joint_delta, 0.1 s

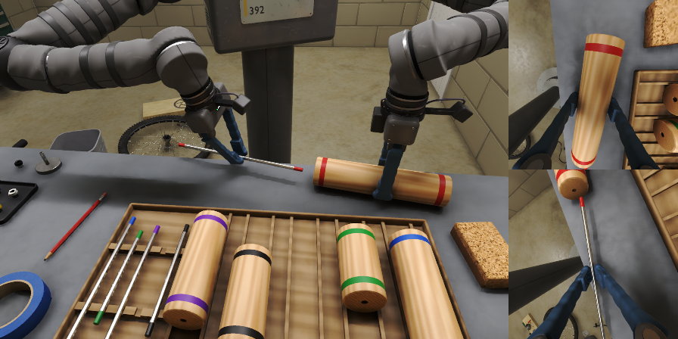R joints 53 61 -66 136 110 -93 44, 333 -159 42, -7 34 -94, 79 -55 -26, 6. L joints 77 33 -86 106 -136 108 -83, 486 107 34, 0 -1 -100, 86 -50 0, 58. Camera 912 -232 475, -76 14 -63, 22 97 -5

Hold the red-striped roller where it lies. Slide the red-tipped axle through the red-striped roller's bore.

R502478494481511488473494 L500500500500499500500490
